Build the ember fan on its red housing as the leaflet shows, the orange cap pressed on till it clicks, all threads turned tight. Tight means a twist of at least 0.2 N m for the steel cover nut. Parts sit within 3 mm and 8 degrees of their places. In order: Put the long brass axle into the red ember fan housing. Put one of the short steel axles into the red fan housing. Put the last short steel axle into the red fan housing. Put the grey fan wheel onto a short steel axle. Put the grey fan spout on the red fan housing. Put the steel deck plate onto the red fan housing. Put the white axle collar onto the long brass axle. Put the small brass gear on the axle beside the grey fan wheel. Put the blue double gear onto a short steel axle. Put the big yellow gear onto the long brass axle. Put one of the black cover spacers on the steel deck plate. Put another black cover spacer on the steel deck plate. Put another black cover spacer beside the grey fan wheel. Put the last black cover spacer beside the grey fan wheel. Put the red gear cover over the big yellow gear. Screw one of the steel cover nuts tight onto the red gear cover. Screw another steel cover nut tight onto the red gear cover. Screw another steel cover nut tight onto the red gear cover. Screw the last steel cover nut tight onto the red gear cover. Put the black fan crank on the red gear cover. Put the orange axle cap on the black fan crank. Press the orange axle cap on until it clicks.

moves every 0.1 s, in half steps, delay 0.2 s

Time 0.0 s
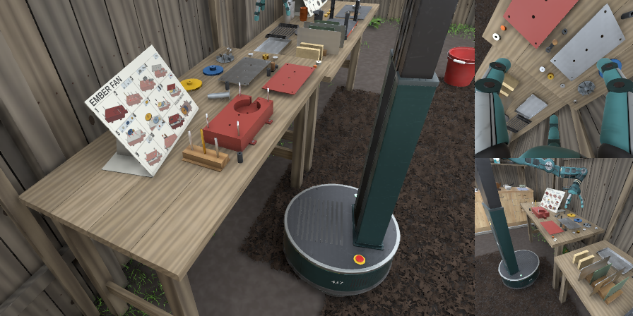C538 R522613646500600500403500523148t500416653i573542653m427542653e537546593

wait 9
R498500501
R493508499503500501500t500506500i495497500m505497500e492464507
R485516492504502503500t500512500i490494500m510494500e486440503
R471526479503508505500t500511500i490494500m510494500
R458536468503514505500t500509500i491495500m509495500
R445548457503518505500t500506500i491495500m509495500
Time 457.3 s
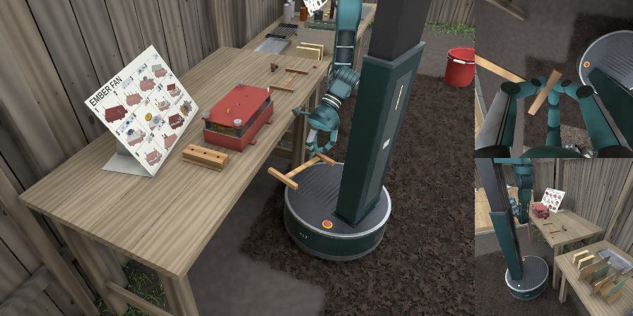C538 R549677475485598488574519565008t500478652i506503651m494504648e583655550

R500542500e500542500
R500542500e500542500
R500540500e500542500
R500542500e500542500
R500540500e500542500
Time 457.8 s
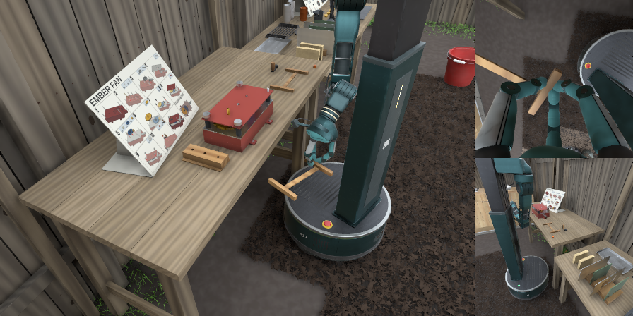C538 R549688475485598488574519565008t500478652i506503651m494504648e583667550

R500542502e500542500
R500542500e500542500
R500542500e500542500
R500542500e500542500
R500540500e500542500
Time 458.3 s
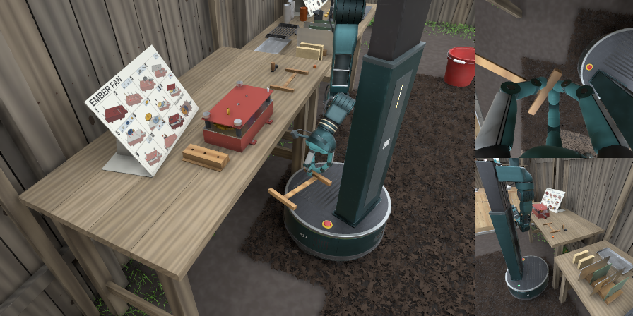C538 R549699475485598488574519565008t500478652i506503651m494504648e583678550

R500540500e500542500
R500540500e500542500
R500540500e500542500
R500542500e500542500
R500542500e500542500
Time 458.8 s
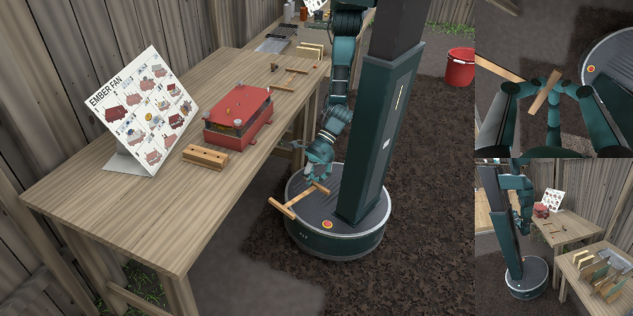C538 R549710475485598488574519565008t500478652i506503651m494504648e583689550

R500542502e500542500
R500540502e500542500
R502536500e500542498
R502532500e499540494
R500524500e499534494
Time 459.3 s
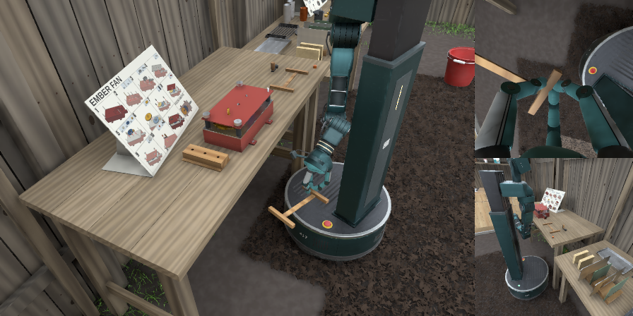C538 R549721476485598488574519565008t500478652i506503651m494504648e583700550

R500518500e500522498
R500512500e500510500
hold
hold
hold
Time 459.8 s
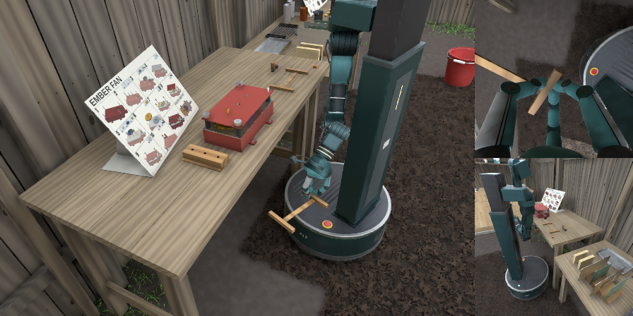C538 R549725475485598488574519565008t500478652i506503651m494504648e583706549

R500502500
R500508500e500508500
R500514500e500516500
R500522500e500524500
R500528500e500528500
R500536500e500536500
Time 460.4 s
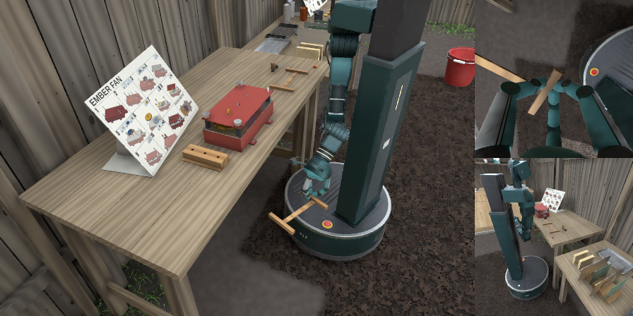C538 R549728475485598488573519565008t500478652i506503651m494504648e583708550

R500542500e500542500
R500548500e500544502
R500554500e501544506
R500548500e501542504
R500544500e500542502
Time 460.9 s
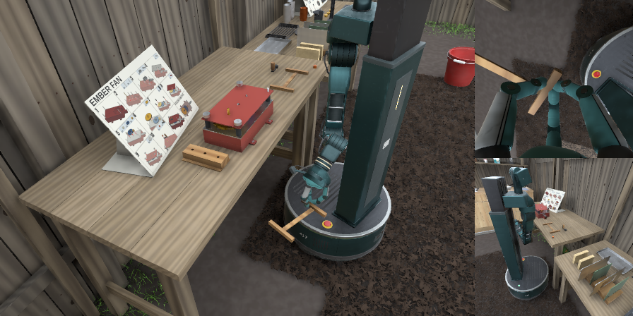C538 R549740475485598488574519565008t500478652i506503651m494504648e583719550

R500540500e500542500
R500542502e500542500
R500542500e500542500
R500540500e500542498
R500540500e500542498
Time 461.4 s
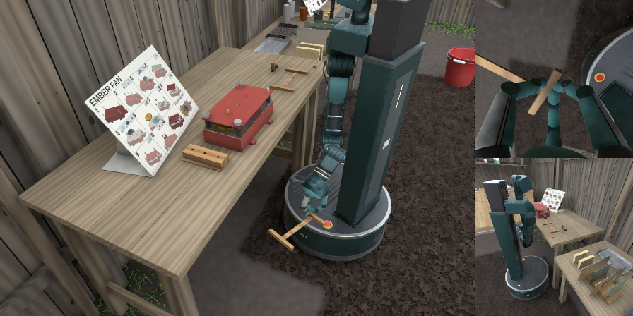C538 R549752475485598488574519565008t500478652i506503651m494504648e583730550

R500540500e500542500
R500542500e500542500
R500542500e500542500
R500540500e500542500
R500542500e500542500
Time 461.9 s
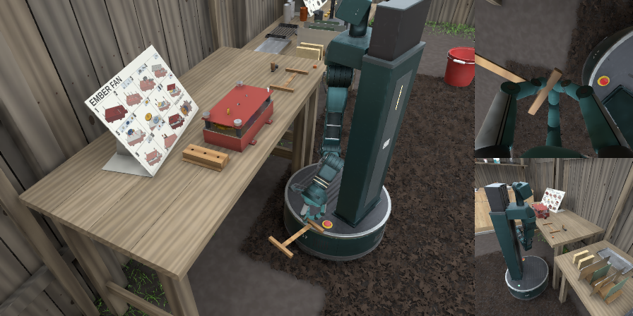C538 R549763475485598488574519565008t500478652i506503651m494504648e583742550

R500542500e500542500
R500542500e500542500
R500540500e500542500
R500542500e500542500
R500542500e500542500
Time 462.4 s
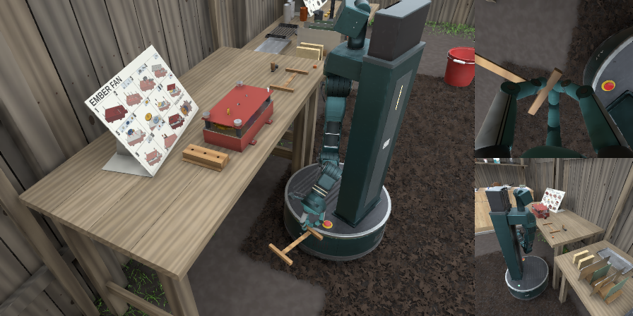C538 R549774475485598488574519565008t500478652i506503651m494504648e583753550

R500544500e500542500
R500540500e500542500
R500542502e500542500
R500542500e500542500
R500540500e500542500
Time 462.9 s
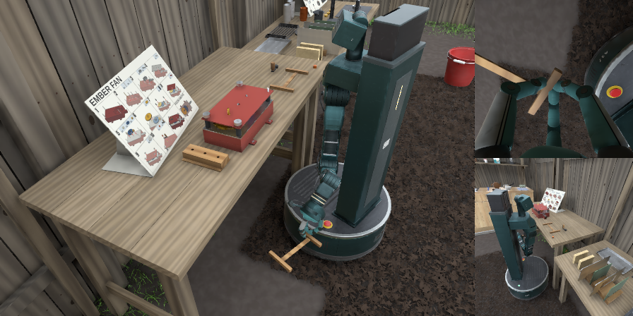C538 R549785475485598488574519565008t500478652i506503651m494504648e583764550

R500538500e500542498
R500542500e500544500
R500544500e500544500
R500544500e500544500
R500544500e500544500
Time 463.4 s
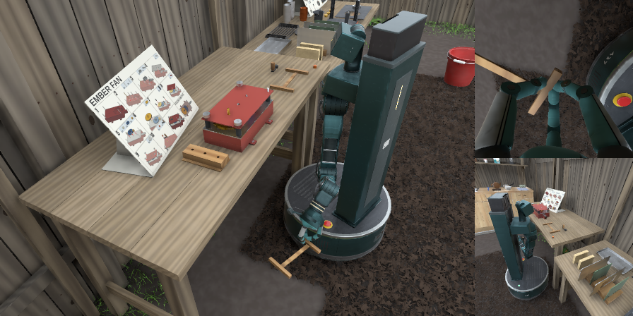C538 R549797475485598488574519565008t500478652i506503651m494504648e583776550

R500542500e500544500
R500542500e500542500
R500540500e500542500
R500536500e499542496
R500528500e499538494
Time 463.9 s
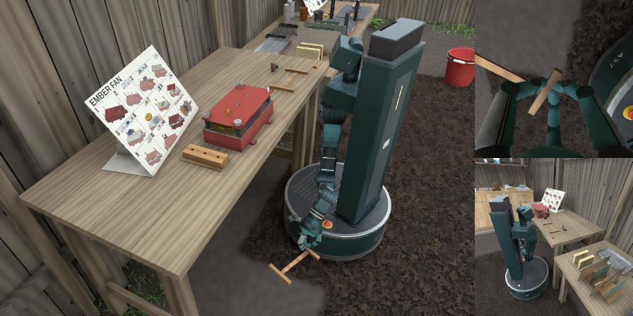C538 R549808475485598488574519565008t500478652i506503651m494504648e583787550

R500518500e499526496
R500512500e500514500
hold
hold
hold
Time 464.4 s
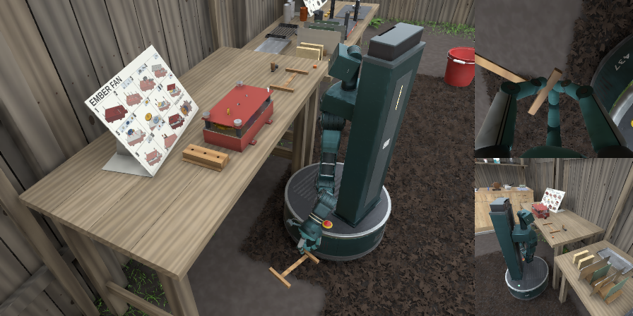C538 R549813475485598488573519565008t500478652i506503651m494504648e583793549

R496502509502504498500
R492504518501508496500
R482506532503514493500
R475510546505520493500
R466512562504528491500
R459514576506534489500
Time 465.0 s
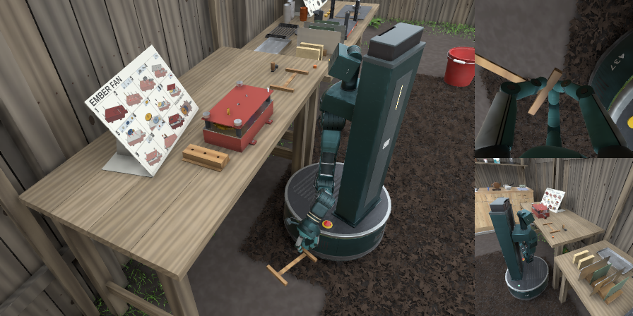C538 R546814481488599490579515560008t500478652i506503651m494504648e582794552

R455512583504536491500
R455514587505538493500
R455514587505538493500
R454514590503538495500
R456512591502538498500
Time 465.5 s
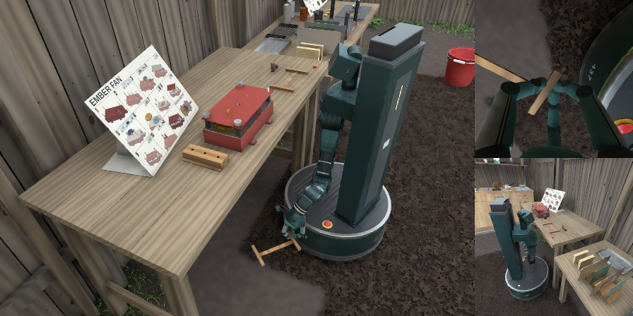C538 R536817502495600497595506532008t500478652i506503651m494504648e581796560

R459512593502538498500
R461512592502538500500
R463512592502540500500
R466510591502540502500
R471510592502538502500
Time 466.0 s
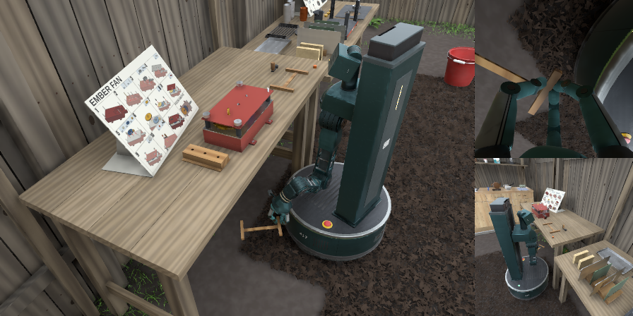C538 R525821526498600499600502497008t500478652i506503651m494504648e583797569

R473512592502538502500
R475514591502538502500
R477514591502538502500
R479514591502538502500
R481518590502538502500
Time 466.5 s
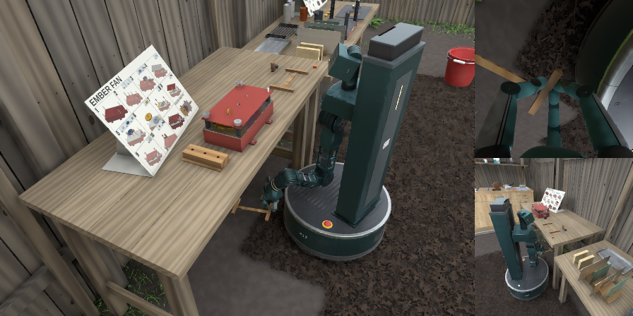C538 R517824551497600500593503462008t500478652i506503651m494504648e586797574

R483522590502540502500
R483524590502540502500
R481528590502538500500
R479534593502538500500
R478538595504538499500
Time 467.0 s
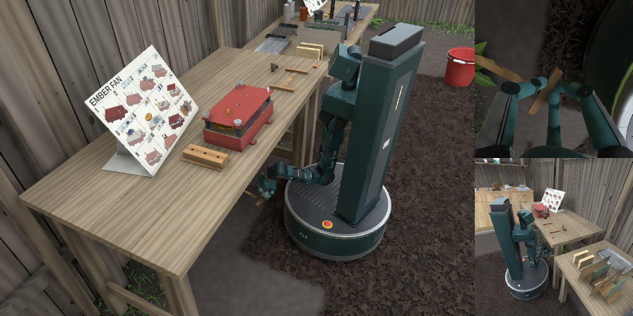C538 R512829575498600502573503432008t500478652i506503651m494504648e586797575

R478544597503538497500
R476548595502538498500
R476554595502536498500
R477554595502534498500
R479556594504534499500
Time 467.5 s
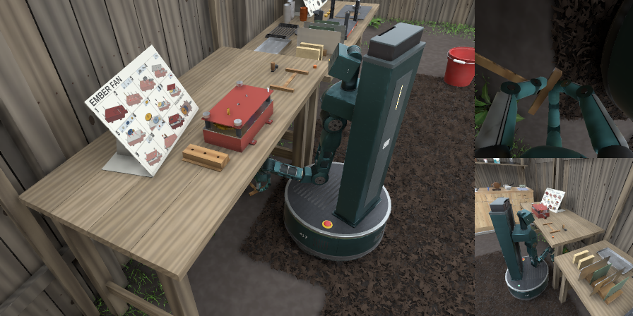C538 R507841600501600502545502411008t500478652i506503651m494504648e577796577

R479558594504534501500
R481560592504532501500
R485562591507532503500
R488562586509530504500
R491558580510526506500
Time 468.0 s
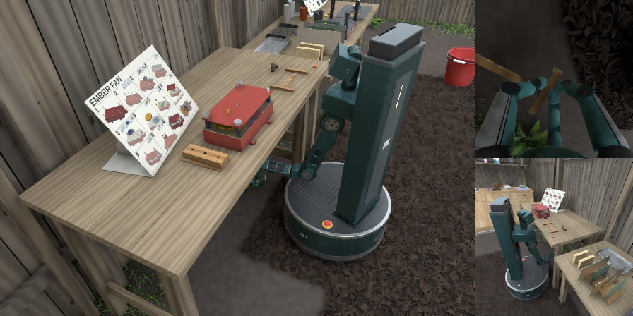C538 R502857626503600503516503401008t500478652i506503651m494504648e563793585

R494544569507516505500
R499530560505506503500
R502518555
R506512554502496502500
R507508554502492502500
